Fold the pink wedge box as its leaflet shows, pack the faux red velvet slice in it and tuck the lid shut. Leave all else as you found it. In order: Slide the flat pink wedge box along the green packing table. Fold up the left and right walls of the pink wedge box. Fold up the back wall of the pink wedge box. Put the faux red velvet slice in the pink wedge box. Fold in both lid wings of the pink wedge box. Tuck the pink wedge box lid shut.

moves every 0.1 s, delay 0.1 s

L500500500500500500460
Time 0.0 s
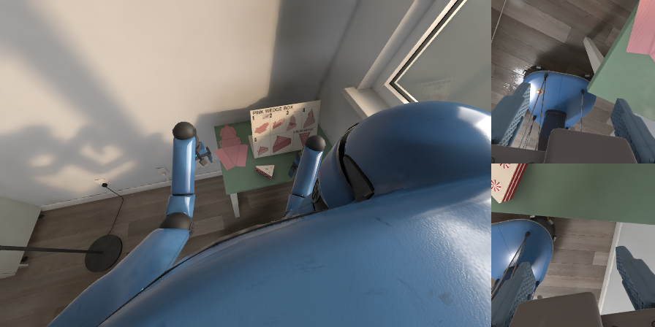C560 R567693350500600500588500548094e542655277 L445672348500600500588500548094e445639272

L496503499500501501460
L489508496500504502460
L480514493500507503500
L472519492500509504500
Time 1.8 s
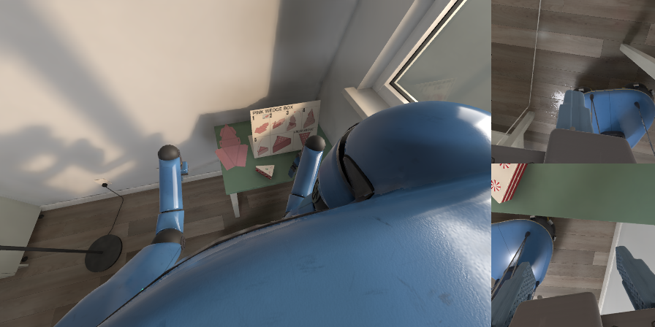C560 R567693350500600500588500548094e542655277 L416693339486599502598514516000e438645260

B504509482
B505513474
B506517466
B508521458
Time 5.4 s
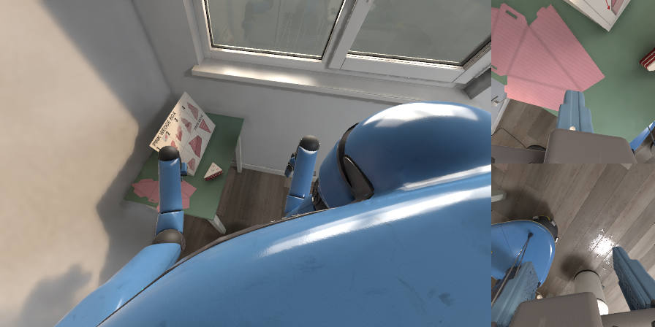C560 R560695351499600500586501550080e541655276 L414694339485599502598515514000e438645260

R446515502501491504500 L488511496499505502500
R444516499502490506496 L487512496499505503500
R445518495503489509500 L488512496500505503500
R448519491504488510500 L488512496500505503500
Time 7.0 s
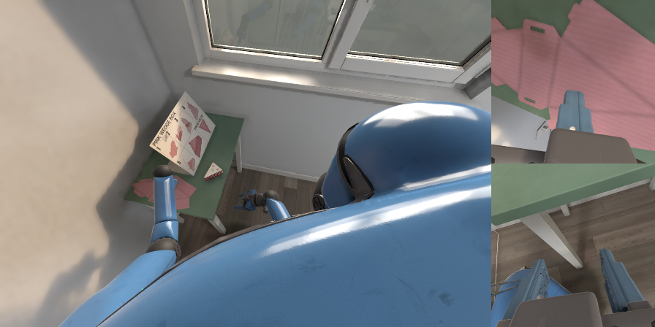C560 R486727318430570515527506596060e549650242 L392714333468595507593532483000e434648254

R480510481507496511500 L494508499
R485507486505497508500 L497506500500501501500
R492503494503499504500 L499504500
R498501498
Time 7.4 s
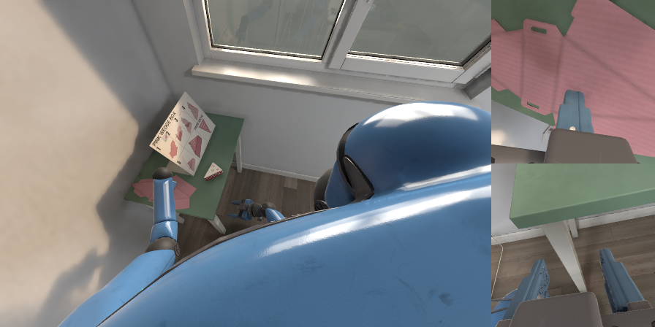C560 R478731310420558517522501598060e554649243 L389718333467594507592534480000e434647254

hold
hold
L496512501
L493524502
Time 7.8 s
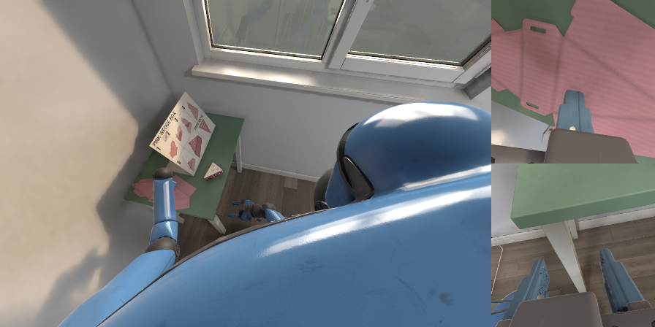C560 R477731310420557518522500598060e555649243 L389718333467594507592534480000e434647254

L495523501
L500515500
L507507497
L514504495
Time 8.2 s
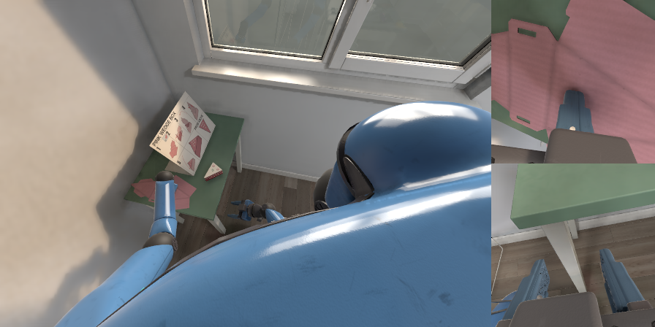C560 R477731310420557518522500598060e555649243 L388726333467594507592534480000e432646257

L523504492500500500500
L530504490
L534504488
L534504489
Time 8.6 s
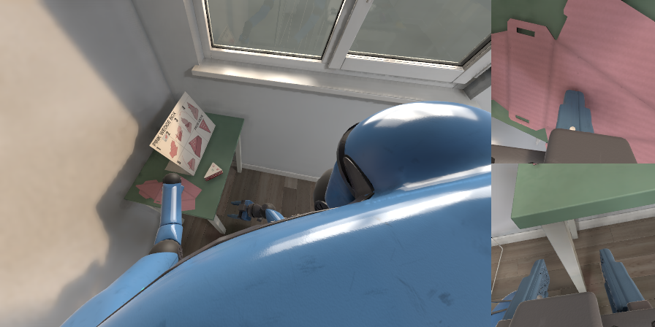C560 R477731310420557518522500598060e555649244 L396726331466594508592535480000e436648253

L535505488
L536505488
L536505488
L535505489
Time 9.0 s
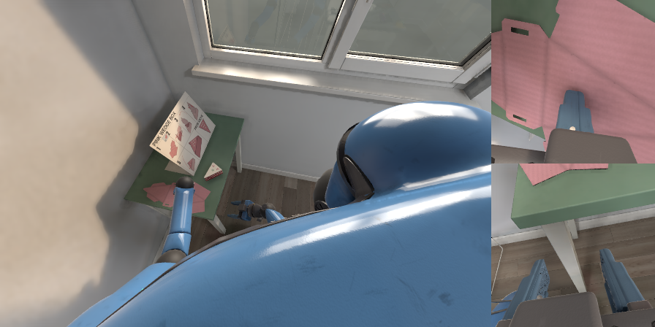C560 R477731310420557518522500598060e555649244 L413726327465593508591536480000e442651246

L534505489
L535504488
L532505489
L527505491
